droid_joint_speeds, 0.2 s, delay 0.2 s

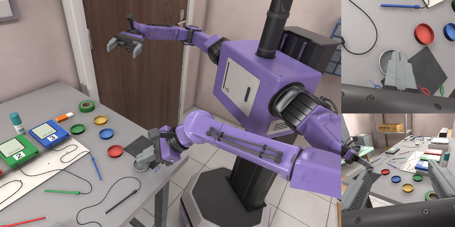R joints 147 94 43 114 -4 -48 116, 506 -262 214, 49 87 -7, 87 -48 12, 94. L joints 121 63 58 130 47 52 63, 523 149 37, 64 -32 -69, -18 -95 27, 0. Torso joints 616. Camera 607 590 534, -28 -75 -59, -95 32 5

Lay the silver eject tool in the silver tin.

[0.00, -0.01, 0.00, -0.01, 0.01, 0.00, -0.01, 0.00, -0.01, -0.01, -0.01, -0.02, -0.01, -0.01, 0.01, 0.84, 0.000]
